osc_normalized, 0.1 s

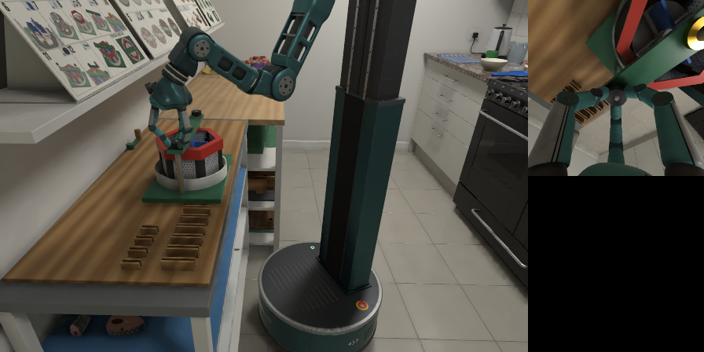R 546 83 191, 0 0 -100, -100 9 0, 24, tips 0 -20 152, 19 11 152, -15 9 152. Base. Camera 670 926 527, -35 -81 -47, -92 40 0

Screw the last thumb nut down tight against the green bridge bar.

[0.003, -0.007, -0.009, 0.000, 0.000, -0.097, 0.88, 0.000, 0.000, 0.000, 0.000, 0.000, 0.000, 0.000, 0.000, 0.000, 0.000, 0.000, 0.000]
